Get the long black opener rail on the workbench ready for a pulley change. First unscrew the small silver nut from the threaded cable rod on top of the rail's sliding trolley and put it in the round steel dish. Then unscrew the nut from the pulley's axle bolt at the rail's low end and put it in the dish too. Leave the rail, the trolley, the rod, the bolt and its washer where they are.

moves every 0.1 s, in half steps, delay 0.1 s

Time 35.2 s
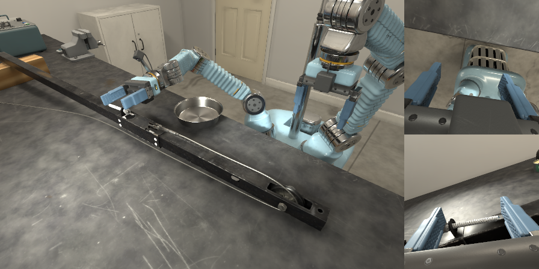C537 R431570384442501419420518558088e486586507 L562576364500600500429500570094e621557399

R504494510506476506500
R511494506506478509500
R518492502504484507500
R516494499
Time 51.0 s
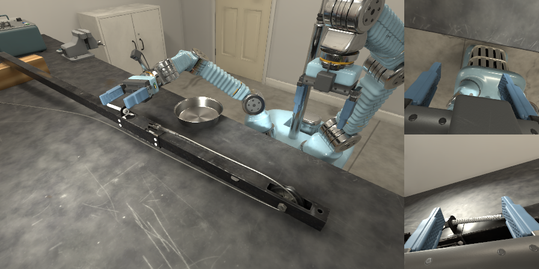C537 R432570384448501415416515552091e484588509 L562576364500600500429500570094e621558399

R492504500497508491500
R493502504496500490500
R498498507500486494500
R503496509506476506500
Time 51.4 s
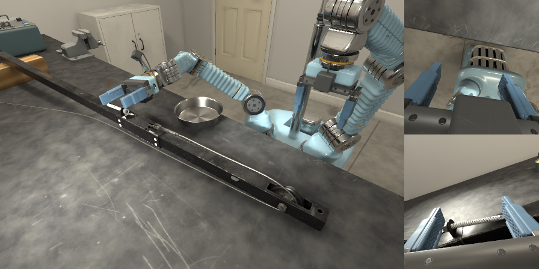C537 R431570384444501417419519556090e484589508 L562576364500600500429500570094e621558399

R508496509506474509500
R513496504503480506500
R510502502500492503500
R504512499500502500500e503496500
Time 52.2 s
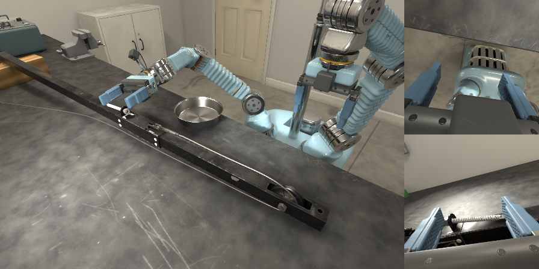C537 R432571385453501412413513547091e487585510 L562576364500600500429500570094e621558399

R492506497499516493500
R492508497500516494500
R492504500497510491500
R493502504495500489500
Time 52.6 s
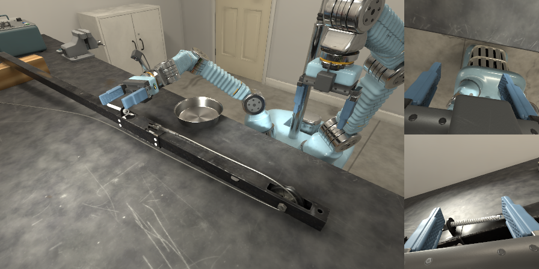C537 R431570384444501417418516555091e485587508 L562576364500600500429500570094e621557399

R497498506500486494500
R503496509507476504500
R508496509506476509500e521478513
R511496506501482507500e507494510
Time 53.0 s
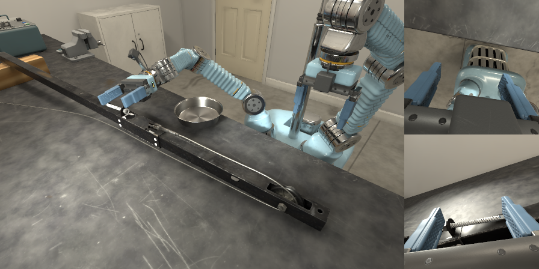C537 R431570385451503413414516549091e487585509 L562576364500600500429500570094e621558399

R508504500500492503500e499504504
R504510499500502500500
R501512496500508497500
R497508497499514496500
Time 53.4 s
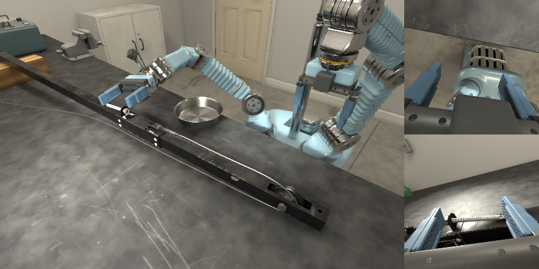C537 R432571385456501410411513544091e487585510 L562576364500600500429500570094e621558399

R493506496499516493500
R492506497497516491500
R490508496499516493500
R489508497500516494500
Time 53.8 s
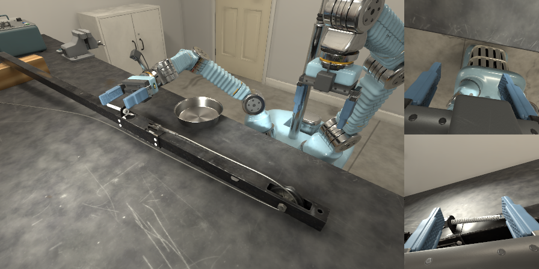C537 R432571384449501414415515551091e485587509 L562576364500600500429500570094e621558399

R492504500497510491500
R493502504495500489500
R498498507500486494500
R503496509506476503500
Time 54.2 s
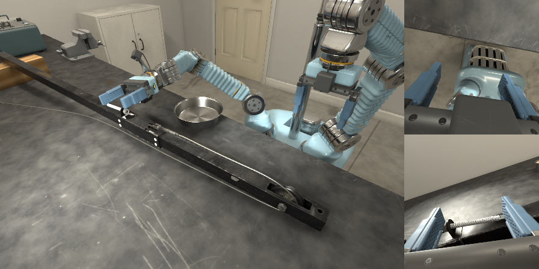C537 R431570384444501417419518555091e484588508 L562576364500600500429500570094e621558399

R507496507507476507500e520476514
R511494506503480506500e507492510
R510496502501490504500e499502504
R507496502500496503500e499502501
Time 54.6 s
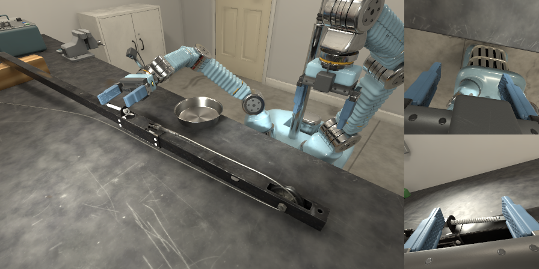C537 R432570385457502410411514543091e488584510 L562576364500600500429500570094e621558399

hold
hold
R503498500
R501502499500502500500
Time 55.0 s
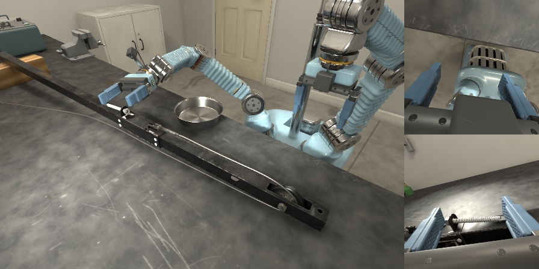C537 R432570385459502409410513541091e488584511 L562576364500600500429500570094e621558399

R500510497499504499500
R501512496500506497500e503498494
R499510496500510497500e490512493
R496508496500514494500e482520493
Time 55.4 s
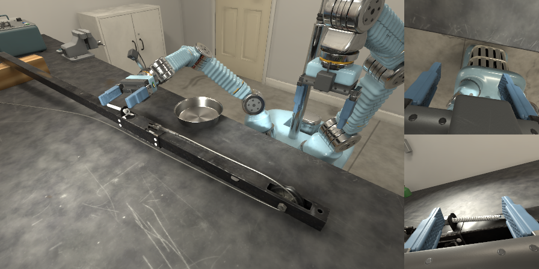C537 R432571385456502410411513544091e489583510 L562576364500600500429500570094e621558399

R493506496497516491500e479524490
R492506497497518491500e482520487
R490508496497518494500e487516484
R490506498499514493500e490510487
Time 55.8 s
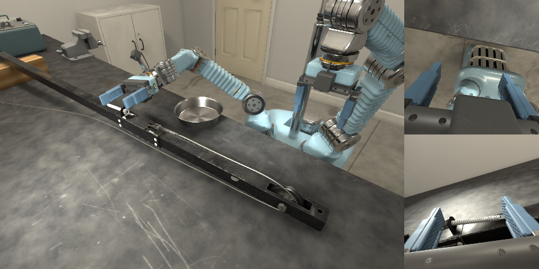C537 R431570384447501415417516553091e486586509 L562576364500600500429500570094e621558399

R493504501496504490500e494506494
R496500504497492491500
R501498507504480499500
R506498509508474506500e525470514
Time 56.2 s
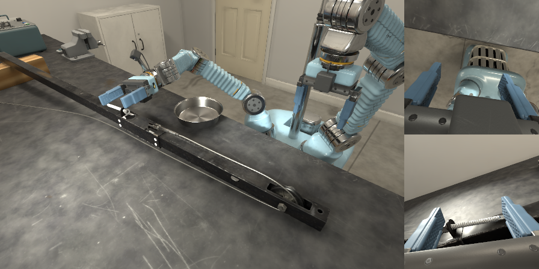C537 R431570384447501415417519553091e485587508 L562576364500600500429500570094e621558399

R511496506504476507500
R510498504500486506500
R506506500499498501500e506494500
R501514499500506497500e503498497
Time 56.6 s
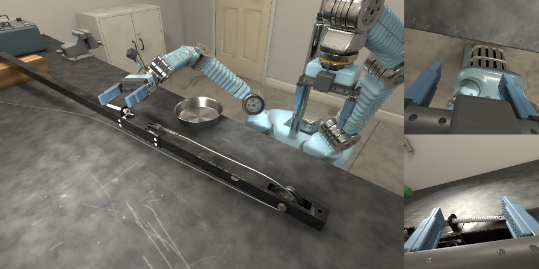C537 R432571385458502409410513542091e488583510 L562576364500600500429500570094e621557399

R499510496500510497500
R496508496500514494500
R492506497497516491500
R492506497497518491500
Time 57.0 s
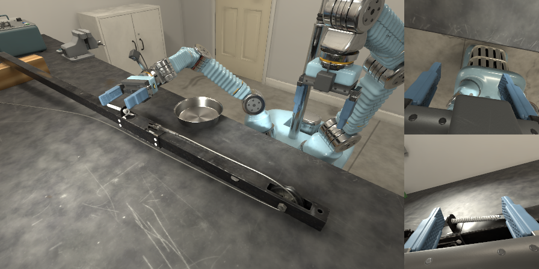C537 R432571384452501413413514548091e487584510 L562576364500600500429500570094e621558399

R490508496499518493500
R492506497499514493500
R492504500496504490500
R496500504497492491500
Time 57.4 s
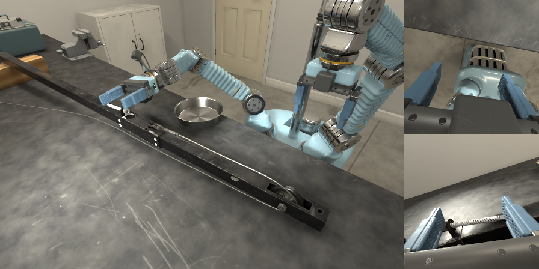C537 R431570384444501417419517556091e485587508 L562576364500600500429500570094e621558399

R501498507503480500500
R506496509507476507500e524472513
R510496507504478507500e514484512
R511494503501484504500e503496506
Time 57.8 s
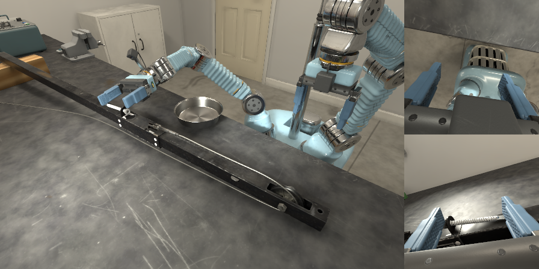C537 R431570385454503411412514545091e488584509 L562576364500600500429500570094e621558399

hold
hold
hold
R501504499500504500500e504496496
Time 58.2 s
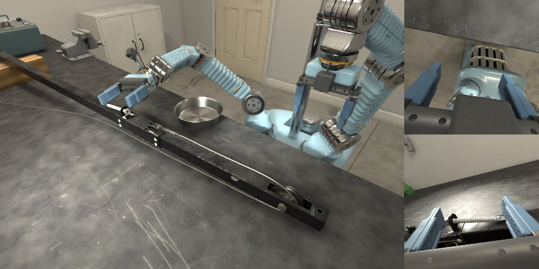C537 R432570385459502409410513541091e489583510 L562576364500600500429500570094e621557399

R503512497499506499500e507492496
R503512494499508499500e496504496
R499508496499512496500e479524495
R496506496499516493500e476530493
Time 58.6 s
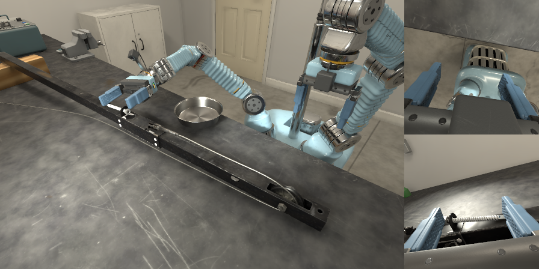C537 R432571384455501411411513545091e489582510 L562575364500600500429500570094e621557399

R494506497497516491500
R492506497499516493500
R490506496500516494500
R490504498497510491500
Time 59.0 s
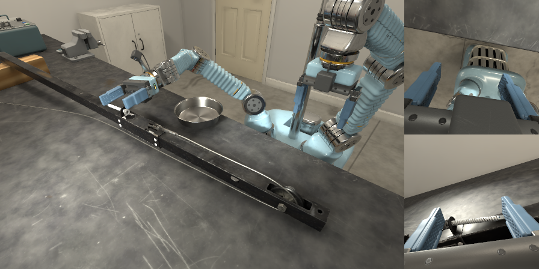C537 R431570384445501416418516554091e486586508 L562576364500600500429500570094e621558399

R494502503495500489500
R498498507500486494500e505494511
R503496509507476504500e514482514
R508496506506476509500e513486513
